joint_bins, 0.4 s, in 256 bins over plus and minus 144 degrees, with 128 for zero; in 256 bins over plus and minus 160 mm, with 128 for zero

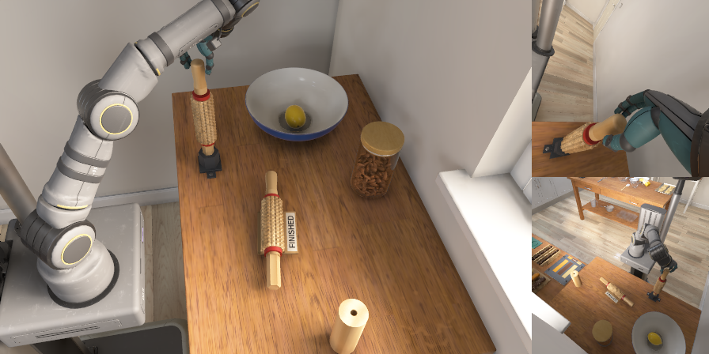R joints -43 34 -23 42 51 115 -98, 360 309 321, 0 0 -100, -76 65 0, 38, tips 13 14 104, 20 65 105, 6 65 106. Torso joints 574. Base. Camera 352 -532 924, 12 64 -76, 98 -18 1

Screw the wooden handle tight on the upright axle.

128 128 128 128 128 128 128 86 128 133 128 128 124 128 128 123 128 128 128 128 128
